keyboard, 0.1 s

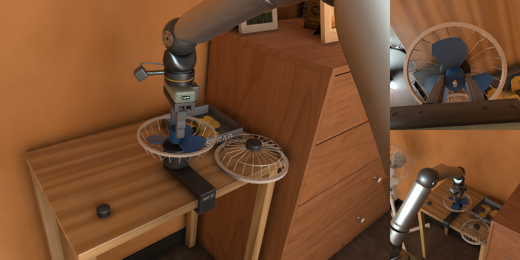R -20 396 704, 0 100 0, -30 0 95, 36. Camera 521, 3 49 87, 100 -6 0

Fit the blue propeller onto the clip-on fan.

> z20
